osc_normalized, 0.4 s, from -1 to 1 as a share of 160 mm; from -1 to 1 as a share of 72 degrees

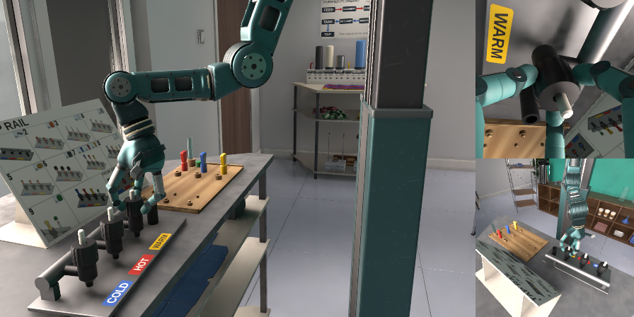R 419 165 99, 28 -8 -96, 93 -22 29, 37, tips 0 -27 152, 23 14 152, -23 13 153. Base. Camera 43 930 439, 18 -94 -29, -98 -18 -3

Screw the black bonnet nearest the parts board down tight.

[0.003, 0.007, -0.002, -0.003, -0.001, -0.664, 0.70, 0.000, 0.000, 0.000, 0.000, 0.000, 0.000, 0.000, 0.000, 0.000, 0.000, 0.000, 0.000]
